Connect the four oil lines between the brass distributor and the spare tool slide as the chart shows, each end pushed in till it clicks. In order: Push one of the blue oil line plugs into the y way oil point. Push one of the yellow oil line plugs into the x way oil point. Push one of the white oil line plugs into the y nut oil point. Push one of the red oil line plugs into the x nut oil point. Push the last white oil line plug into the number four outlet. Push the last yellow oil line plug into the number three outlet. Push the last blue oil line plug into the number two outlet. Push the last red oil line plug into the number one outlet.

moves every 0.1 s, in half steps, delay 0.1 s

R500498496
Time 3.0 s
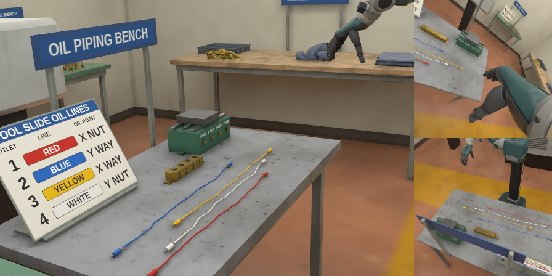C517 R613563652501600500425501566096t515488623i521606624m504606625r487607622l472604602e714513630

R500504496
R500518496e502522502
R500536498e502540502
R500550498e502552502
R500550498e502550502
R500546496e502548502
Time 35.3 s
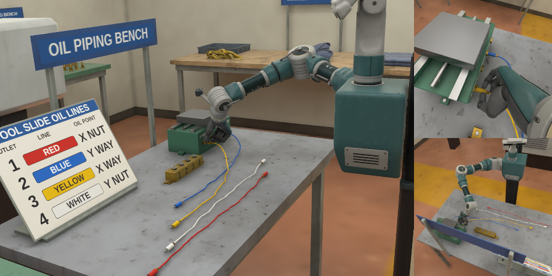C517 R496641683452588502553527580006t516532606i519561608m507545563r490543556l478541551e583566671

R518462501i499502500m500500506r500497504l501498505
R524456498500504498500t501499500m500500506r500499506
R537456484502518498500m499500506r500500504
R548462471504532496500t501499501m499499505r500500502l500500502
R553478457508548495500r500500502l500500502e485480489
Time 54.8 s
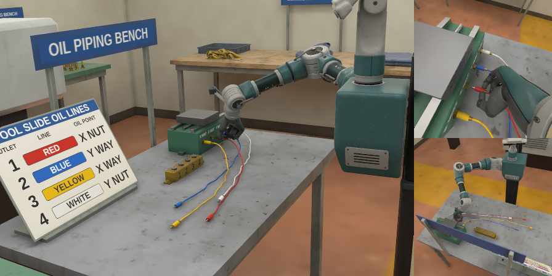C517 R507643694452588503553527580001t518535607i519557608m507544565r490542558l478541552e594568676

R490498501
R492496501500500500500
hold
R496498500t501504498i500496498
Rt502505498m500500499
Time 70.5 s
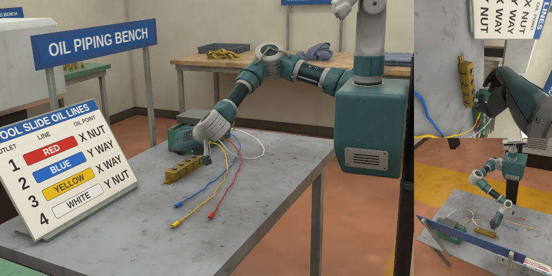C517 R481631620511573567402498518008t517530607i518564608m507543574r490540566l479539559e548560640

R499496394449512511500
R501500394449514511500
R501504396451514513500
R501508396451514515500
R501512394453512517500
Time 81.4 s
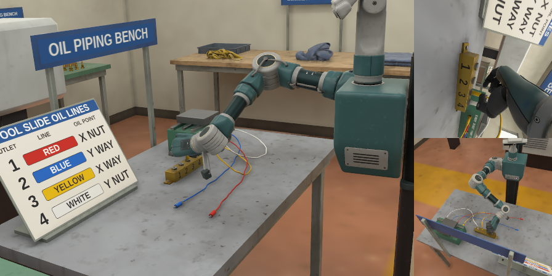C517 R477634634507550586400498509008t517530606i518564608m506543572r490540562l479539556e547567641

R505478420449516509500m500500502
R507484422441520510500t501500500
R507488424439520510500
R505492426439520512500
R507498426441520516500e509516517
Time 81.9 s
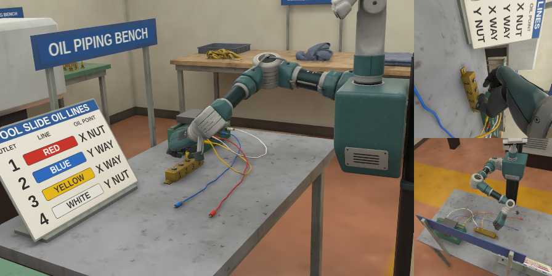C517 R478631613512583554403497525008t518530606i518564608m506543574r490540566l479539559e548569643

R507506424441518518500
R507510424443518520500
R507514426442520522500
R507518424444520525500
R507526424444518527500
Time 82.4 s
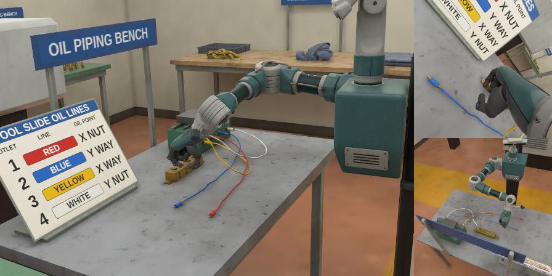C517 R479633593500600505410498543008t518530606i518564608m506543574r490540566l479539559e550577647

R507532422444518528500
R509538424446518529500
R509538428450518529500
R505526452467512520500
R501510478
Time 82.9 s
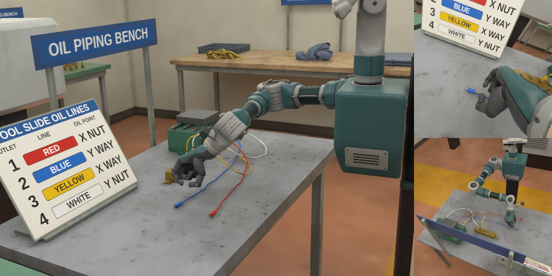C517 R479641573474590464418500557008t518530606i518564608m506543574r490540566l479539559e553595649

hold
R502500498
hold
R496510500
R486526501500496498500
R478538503500494498500
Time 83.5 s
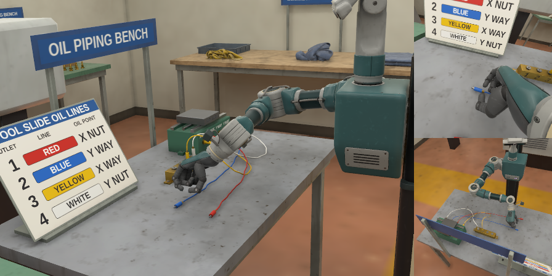C517 R478644572473588461418500557008t518530606i518564608m506543574r490540566l479539559e553597648

R478540503502494498500
R484534501502496500500
R492526499
R498522500
R500520498
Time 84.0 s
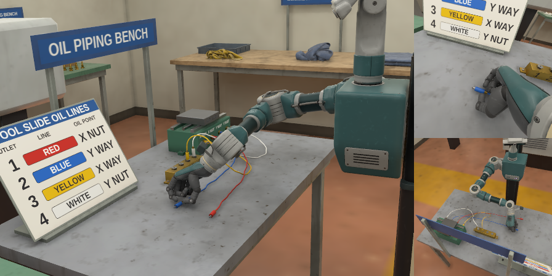C517 R474652573475588461416500554008t518530606i518564608m506543574r490540566l479539559e553600647

R500516498
R500508498500498500500
Rt500500501
hold
Rt499500501
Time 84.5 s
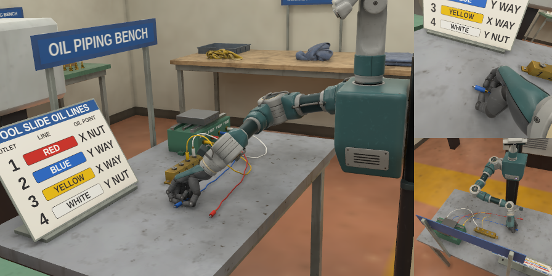C517 R474653573475588460416500553008t518530606i518564607m506543574r490540566l479539559e553601647

Ri500500501
hold
Rt499502501i500498501
Rt499505500i500495500
hold
Ri500495500
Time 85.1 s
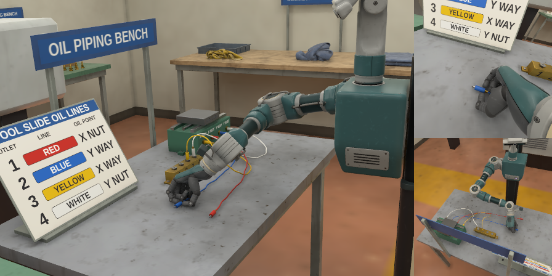C517 R474653573475588460416500554003t518533606i518561608m506543574r490540566l479539559e553601647

Ri500496501
Rt499498500i500499500
Rt500501498i501498498m500500498r500500499l500500499
Rt500504497i501496497m500500497r500500497l500500497
Rt500506498i501494498m500500497l501500497
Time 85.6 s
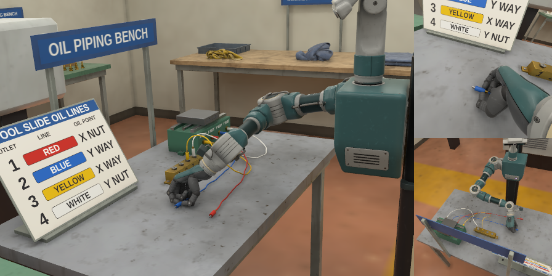C517 R474653573475588460416500554001t518534605i519558606m506543573r490540565l479539559e553601647

Rm500500497r500500497
Rm500500497r500500497l501501498
Ri501494498m500500497l500500498
Rt500506498m500500497r500500497l500500498
Rm500500497l500500498
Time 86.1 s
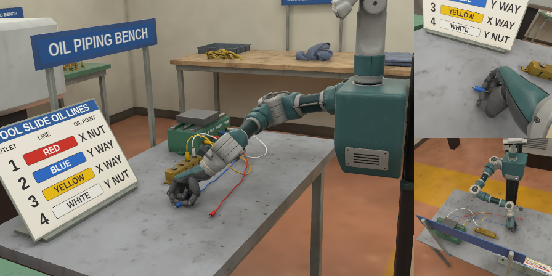C517 R474653573475588460416500554000t518535605i519557607m506543568r490540560l479539555e553601647

R502500496m500500497r500501497l500501498
R502492496
R502482498502500498500m500501498l500501498
R502476504504500498500t500505498r500501499
R501468520514496495500t500502499i500497499l500501499
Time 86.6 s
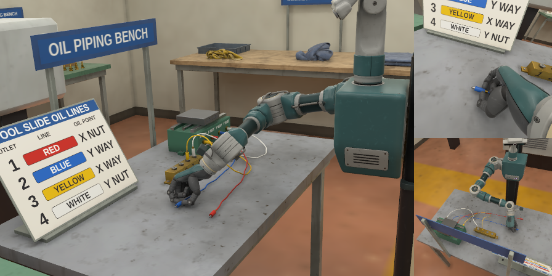C517 R474651573476589461416501554000t518535606i519557607m506544564r490541557l478541552e553599647

R497458542529492488500r499502500l500501500
R494446558541488481500m500500501l500500501
R496442564548486477500r500501501
R496442566550484477500t501503499i501496498
R496444566550486477500t501504498
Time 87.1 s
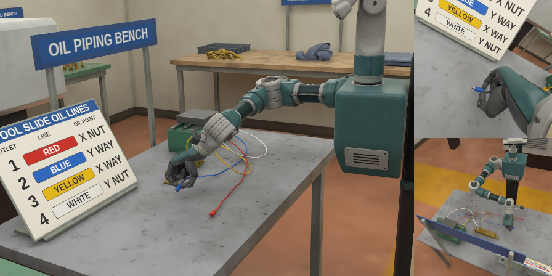C517 R474640587491599487411497546001t517535606i519557608m506544564r490543557l478541552e550581647

R496450566550486477500m500501499r500500499l501501499
R498456566549486479500t500503499i500497498l501500500
R498466568549486483500i500498498m500500501r499500500
R496478566551486485500r500500501l500499501
R496488568553486487500i501497499
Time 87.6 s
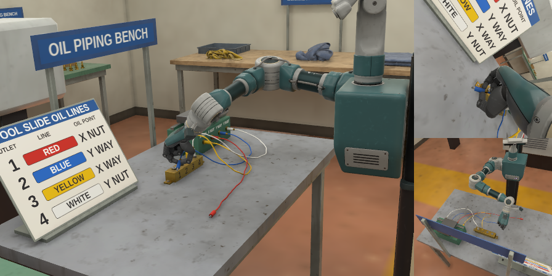C517 R474629606507595529405497533001t518535606i519557607m506545564r490543557l479541552e549567644

R496494568553486489500
R498496570553486489500i500497499m500500501
R498498568553486489500
R498500568553486491500r500499501l501500501
R498504566553486491500
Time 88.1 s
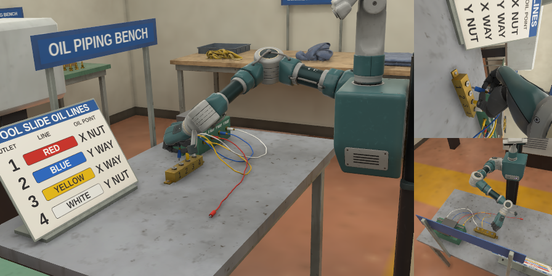C517 R473628626510572569402495519001t518535606i518557608m506544566r490542558l478540553e548562641

R499514554545488493500
R500530532532490494500
R501530512520494497500e489524491
R500518502e492520495
hold
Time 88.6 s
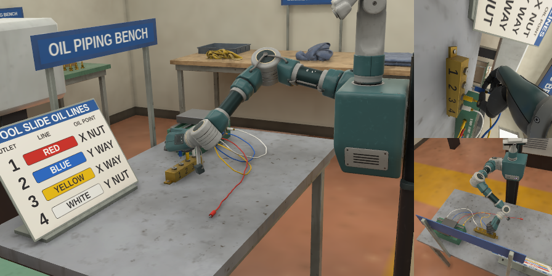C517 R472632637506547588400496509001t518535606i518557608m506544566r490542559l479540553e546565639

hold
hold
R502506496
R502514496
R502516496500498498500
R502512496
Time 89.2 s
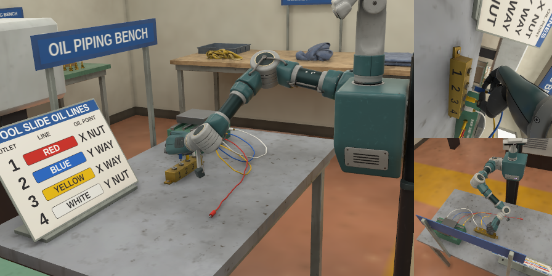C517 R472634636506547588400496509001t518535606i518557608m506544566r490542559l479540553e546566639

R502510496
R502510496
hold
Rt501503499
Rt502504498i501496497m500500499r500501499l500501499
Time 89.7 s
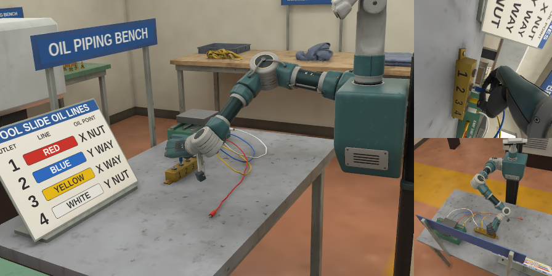C517 R472636636505547588400497508001t517535606i518557608m506544566r490542559l479540553e545567639

Rt502505498i501495497m500500498r500501498
Rl500501498
Rt501507497i501493497
R502506498t502514493i503487493l500499500
R502510498t503520487i504481487
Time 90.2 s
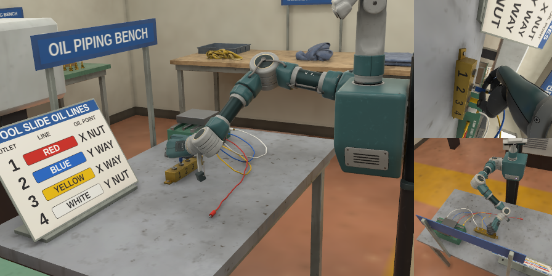C517 R472636636505547588400497508000t518535606i519557607m506544564r490543557l478542551e545567639

R502514498t503520487r499500499l500501500
R504516498t504521487i505480486m500501499l500501499
R504518498r500501499
R504520498
R504522498
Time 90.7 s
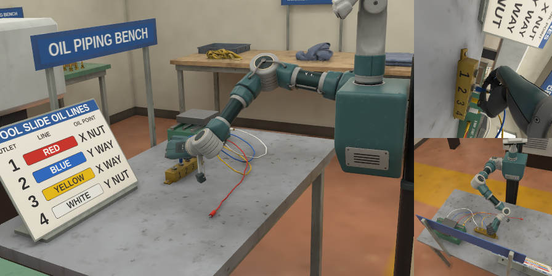C517 R472637636505547588400496508000t517536605i518557608m506545563r490543556l478542551e545568638

R504524498
R504518498
hold
hold
R504514498t502512494i502488493
R504510498t500501500i500498500
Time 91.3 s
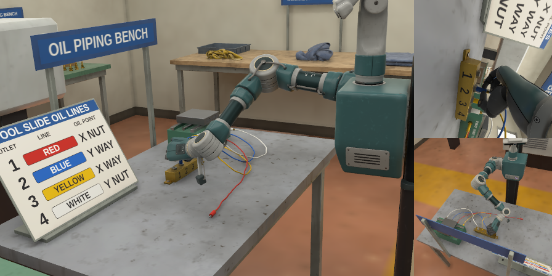C517 R472638636505547588400496508000t516537605i518557608m506545563r490543556l478542551e545569638

R502506498t501499500i500501500
R502500498t502498500i500501500
R502494496t501497501i500502500
R503490492t500497501i500503499
R501490482t500495501i499506499m500499504r500499502l500499501
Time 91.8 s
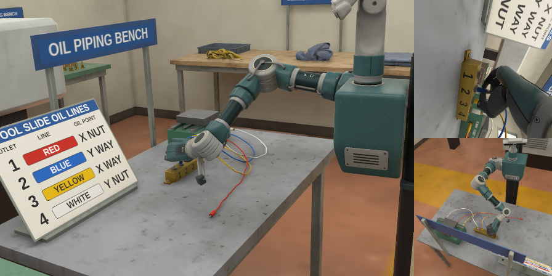C517 R472638636506548588400497508005t516533606i518560608m506545563r490543556l478542551e545569638

R500488472t501498500i499504500m500500506r500498506l501498505
R498486462t501499500m500500506r500499504l500499504
R499482458m500500506r500497504l500499502
R501478450496502502500m500499505r500498504l501498503
R506472440488504501500
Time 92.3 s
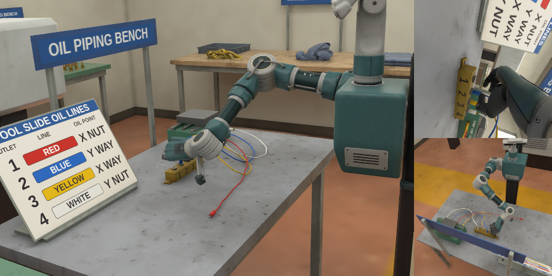C517 R472635627506548587400497508009t517531606i518564608m506544572r490539563l478539556e543567633

R519472425470506504500
R533476416454508505500m500500501r500501502l500500501e509498517
R544482415443510508500
R547488417439512508500l500501501
R547494417437512508500
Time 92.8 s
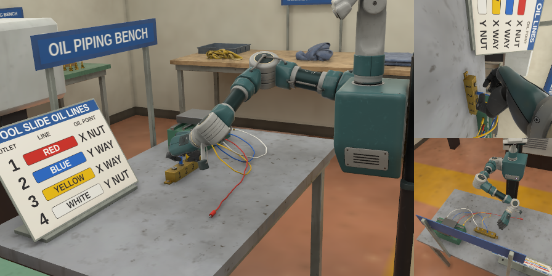C517 R480630606507578562402496517008t517531606i518564608m506544574r490540566l479538558e545566637

R548500415437512508500l500501501
R548506415437512512500
R548510415437512514500
R548516415439512514500
R548520415439512514500
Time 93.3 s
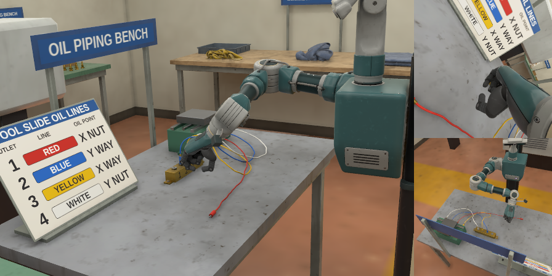C517 R491633583501599512404498529008t517531606i518564608m506544574r490540566l479539559e549575645

R548526413439512516500
R548532413441512520500
R548540413440512522500
R545540419445510521500
R532528446463506512500
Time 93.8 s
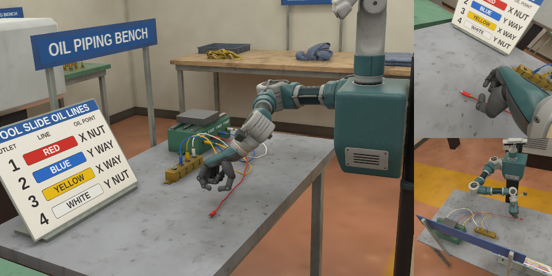C517 R502641560483591463408499539008t517531606i518564608m506544574r490540566l479539559e553595648

hold
hold
R500500498500500500500
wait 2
R490516497
R480532497500498500500
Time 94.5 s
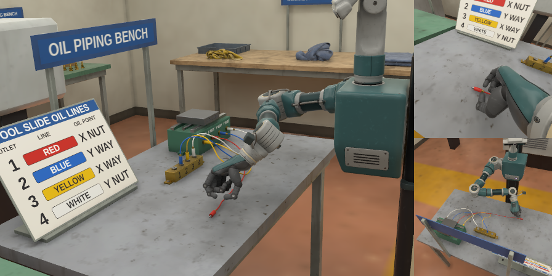C517 R504642557481588457408500540008t517531606i518564608m506544574r490540566l479539559e553599648

R476542496
R480536497
R488530497
R494524498
R498520498500498500500
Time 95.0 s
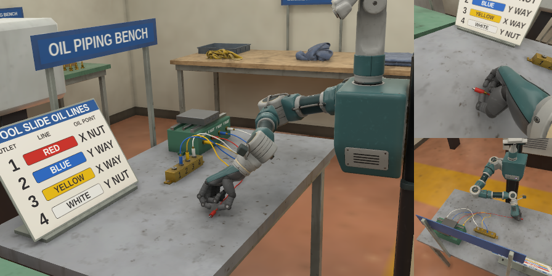C517 R499651556482588457408500539008t517531606i518564608m506544574r490540566l479539559e554604647

R500518498
R500512498
hold
hold
Rt500504501i500495500
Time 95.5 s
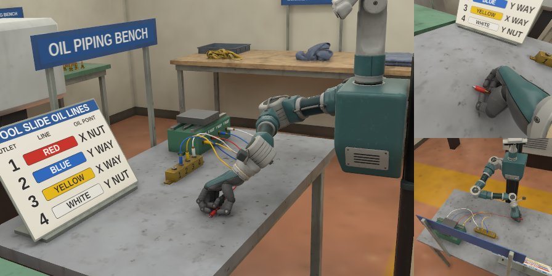C517 R499653556482588456408500538008t517531606i518564608m506544574r490540566l479539559e554605647

hold
Rt500504500i501495500
Ri501495500
Ri500495500
Rt500499499i500499499
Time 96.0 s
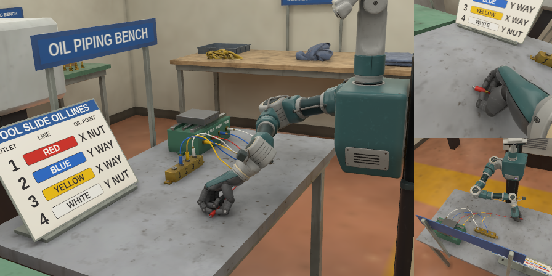C517 R499653556482588456408500538001t518534606i519557608m506544574r490540566l479539559e554605647

Rt500502498i500498498m500500498r500500498l500500498
Rt500505497i501496497m500500497r500500497l501500497
Rt500506498i501494498m500500497
Rm500500497r500500497l501501497
Ri501494498m500500497r500500497
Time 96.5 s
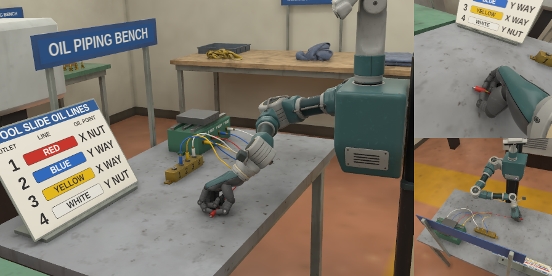C517 R499653556482588456408500538000t518535605i519557607m506544570r490540563l479540556e554605647

Rt500506498i501494498m500500497l500500498
Rm500500497r500500497l500500498
R502502498
R502494498m500500497r500501497l500501498
R502486498502500500500
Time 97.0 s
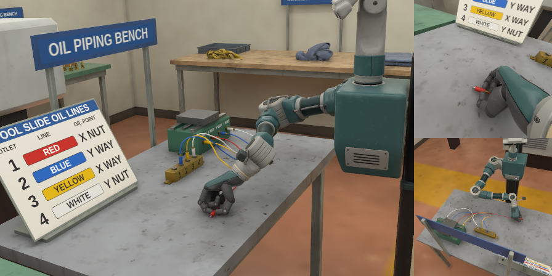C517 R499653556482588456408501538000t518535606i519556607m507544566r491541558l479540553e554605647

R498478502504500500500t500505498m500500497r499501498
R495476510508498499500t500503499i500497498m500501498r499501499l500501499
R484466531520496493500t500502499i500497499m500501500l500501500
R475454552535494488500m500500502r500501501l500500501
R466444566545494485500e482412499
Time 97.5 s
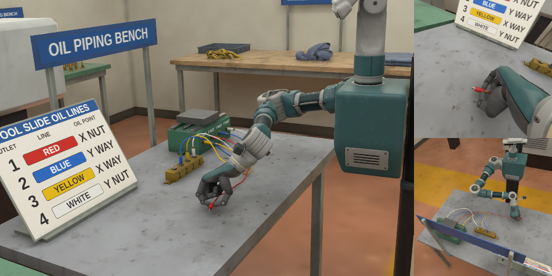C517 R496646563487594468407499536001t517535606i518557608m507545564r490542557l478542552e552594648

R463442572551492485500t501504498i501496497e483414491
R461442576553490483500i501495497m500500499r500500499l500500499
R461444578553490483500i501496498
R461450578553492485500t500502499i500497499
R461460578553492487500t500503499m500500501l501500501
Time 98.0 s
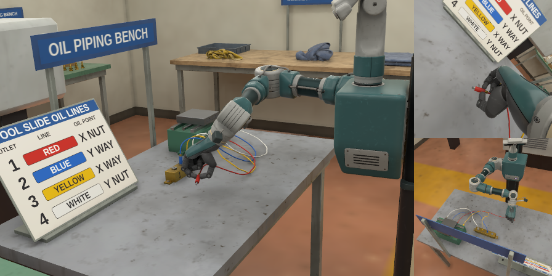C517 R487632584501599511404498528001t518535606i519557608m507544564r490542557l478541552e549574645

R459474578553492487500i501497498r500500501
R459484578553492489500i501496498
R459492578555492491500t500504498i501495497m500500499r500501500l500500499
R461494580555490493500t501505498r500501499
R461496580555490493500t501506497i501494497r500501498
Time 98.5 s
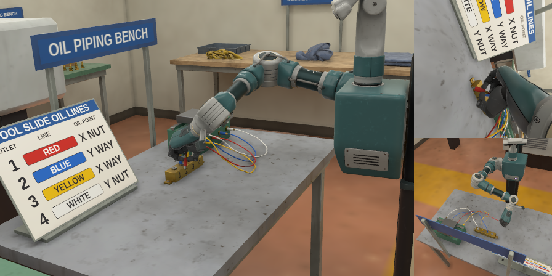C517 R476628607507583555402496519001t518535606i519556607m507544564r490543557l478541552e546565639

R461498580555490493500t501507497m500501499
R461504576553492493500i501494497
R465510570551492493500i501493497
R477522549538492496500
R488532523526494498500
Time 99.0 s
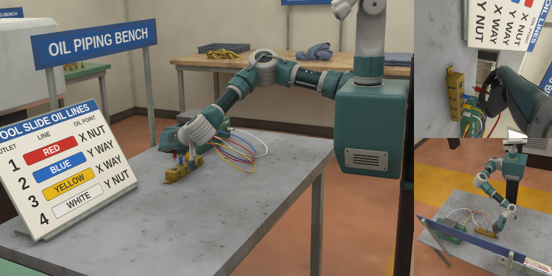C517 R467629626506553585401496510001t518535606i519556608m507545563r490543556l478541551e543564633

R498524506
R500510498t500505498i501495497l500501500
R500498498502500502500t500503499i501497498
Rm500499501r500499501l501500501
Rm500499502r500499502
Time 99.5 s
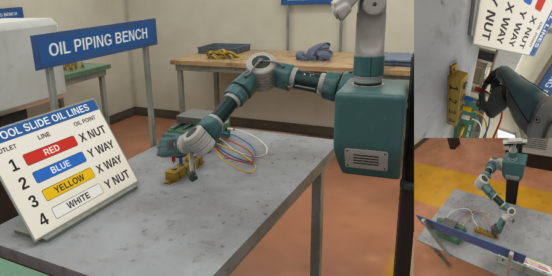C517 R467632628506547588400495509001t518535606i519556608m507545563r490543556l478542551e542567631

R502504498500500498500l501499502
R502510496498498496500
R500512496498498494500
R500512498500500494500
R500510498
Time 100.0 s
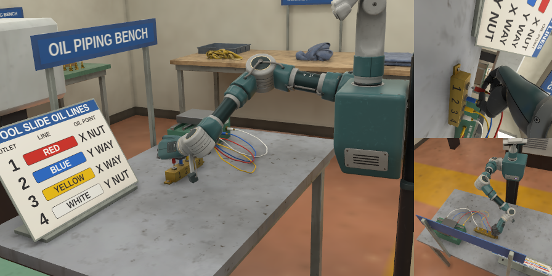C517 R467634628507548588400499508001t518535606i519556608m507544565r490542558l479541553e541568631

R502510496
R502508496
R502508498
R502506498
Rt501504498m500500501
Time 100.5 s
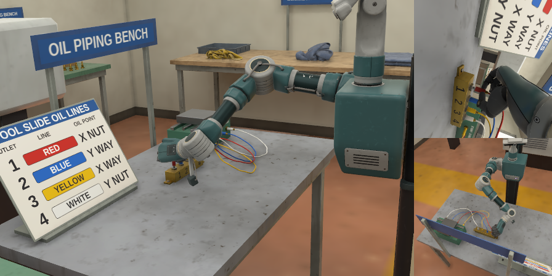C517 R467636627507547588400499508001t517535606i519556608m507544565r490542558l479541553e541569630

Rt501505498i500495498m500501500l500500499
Rm500500499r500500499
Rt501506498i501494497m500500498r499501498l500501499
R502504498t502509496i502491495m500500499
R502506498t503515491i503485490r499500500
R502510498t504521487i505480486
